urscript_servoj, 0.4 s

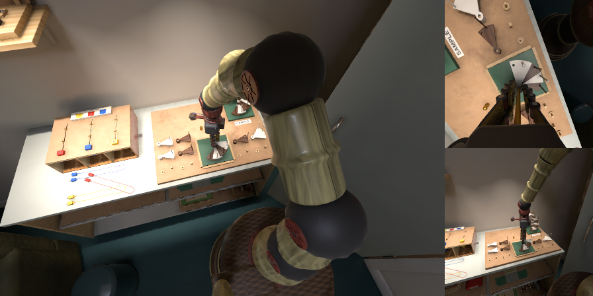R joints -14 10 33 101 0 36 123, 524 126 107, 1 0 -100, -95 32 -1, 17. Torso joints 251. Camera 43 181 876, 49 -10 -86, -19 -98 0
servoj([-0.2490, 0.1678, 0.5683, 1.7557, -0.0014, 0.6347, 2.1452])
rq_move(222)
set_torso([0.251])

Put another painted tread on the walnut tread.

servoj([-0.2501, 0.1670, 0.5691, 1.7569, -0.0029, 0.6326, 2.1622])
rq_move(197)
